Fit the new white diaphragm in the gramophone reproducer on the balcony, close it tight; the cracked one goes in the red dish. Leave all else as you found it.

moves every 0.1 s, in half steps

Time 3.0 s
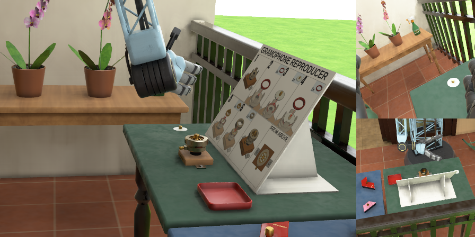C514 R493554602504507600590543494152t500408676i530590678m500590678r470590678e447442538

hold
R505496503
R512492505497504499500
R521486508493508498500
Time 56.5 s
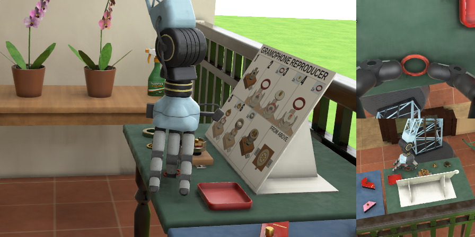C514 R504604538499600498495498400033t500470658i530617664m500526660r470619661e459439586

R498516501
hold
hold
R500500500499500498500
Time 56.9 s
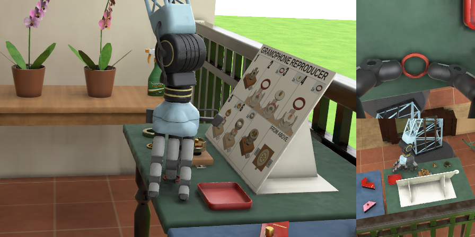C514 R504607538499600498494498400033t500470658i530617664m500526660r470619661e460440585

hold
hold
Ri500504497
Ri500502499m500499500
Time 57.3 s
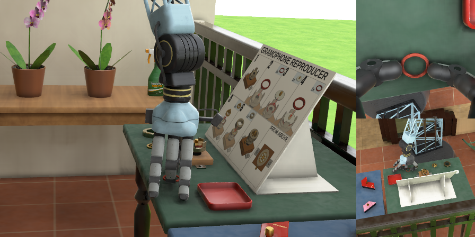C514 R504607538500600497494497400033t500470658i530617664m500526660r470619661e460440585

Rt500499500i500501500m500501500
R500498500i500499501
R500490500t500498500m500502500
R501482502t500497500i500502498m500504500r500502498
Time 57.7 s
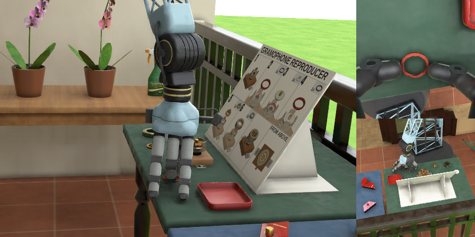C514 R504606538500600497494497400034t500469658i530618663m500527661r470619661e460439585

R503478510i500505496r500504497
R508478518499498498500i500506495r500504497
R511476534500494494500i500505496r500503498
R516472549500492487500r500501499
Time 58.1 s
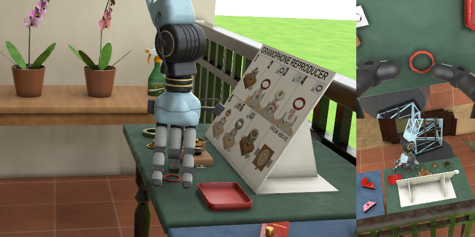C514 R505601543502600497496498400040t500467658i530623658m500530661r470624658e457435588

R518466562499488484500i500501499
R521460571500486481500
R521460573501484479500i500502498r500502498
R522464569501484479500
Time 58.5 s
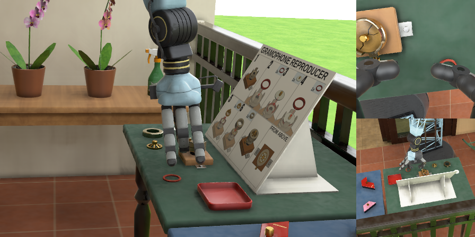C514 R509594555514599498504497400040t500467658i530623659m500530661r470623659e448425588

R520468561503486482500r500503497
R517472553502490487500
R513478542503494489500
R511482534501496491500
